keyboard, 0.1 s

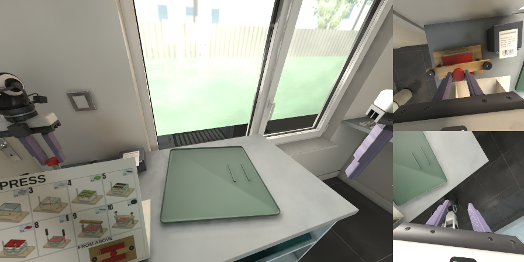R 364 222 189, -1 100 0, 86 1 -50, 60. L -515 336 372, 0 100 0, 95 0 31, 41. Base. Camera 528, 0 51 86, 100 0 0

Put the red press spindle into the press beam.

L> f4 x11
